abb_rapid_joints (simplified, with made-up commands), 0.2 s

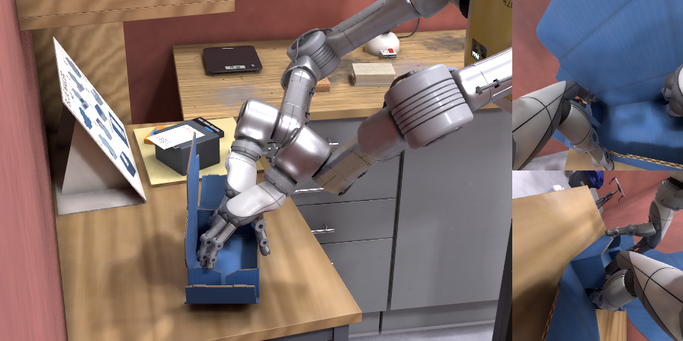R joints 45 35 -64 97 36 -42 -18, 680 -41 28, 51 -7 -86, 13 99 0, 0, tips 17 42 133, 24 57 136, 7 56 135, -11 54 131. L joints 82 39 -114 102 26 -70 129, 694 118 66, 17 5 -98, -95 -27 -18, 104, tips 8 14 132, 25 -114 134, 7 -118 134, -11 -115 130. Torso joints 860. Base. Camera 985 1333 911, -23 -85 -47, -96 27 -1
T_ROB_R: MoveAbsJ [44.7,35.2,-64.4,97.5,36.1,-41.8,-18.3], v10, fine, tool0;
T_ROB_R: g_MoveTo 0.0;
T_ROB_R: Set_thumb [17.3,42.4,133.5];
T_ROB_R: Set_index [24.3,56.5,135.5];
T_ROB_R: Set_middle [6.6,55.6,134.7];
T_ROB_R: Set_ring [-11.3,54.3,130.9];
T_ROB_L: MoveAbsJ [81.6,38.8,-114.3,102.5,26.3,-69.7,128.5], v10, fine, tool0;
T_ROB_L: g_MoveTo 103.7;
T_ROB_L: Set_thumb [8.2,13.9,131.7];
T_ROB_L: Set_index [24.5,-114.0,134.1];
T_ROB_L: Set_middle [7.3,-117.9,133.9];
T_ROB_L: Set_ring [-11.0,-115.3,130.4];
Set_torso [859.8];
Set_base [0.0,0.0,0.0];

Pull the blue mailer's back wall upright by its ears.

T_ROB_R: MoveAbsJ [44.8,35.2,-64.4,97.3,36.4,-41.8,-18.4], v10, fine, tool0;
T_ROB_R: Set_thumb [17.3,41.4,133.4];
T_ROB_R: Set_index [24.4,57.4,135.5];
T_ROB_R: Set_middle [5.6,55.5,134.7];
T_ROB_R: Set_ring [-11.3,55.3,130.8];
T_ROB_L: MoveAbsJ [81.4,38.7,-114.2,101.9,27.7,-68.3,127.8], v20, fine, tool0;
T_ROB_L: g_MoveTo 98.7;
T_ROB_L: Set_thumb [8.8,10.4,132.7];
T_ROB_L: Set_index [24.5,-114.2,134.0];
T_ROB_L: Set_middle [6.7,-106.5,135.9];
T_ROB_L: Set_ring [-11.0,-114.8,130.3];
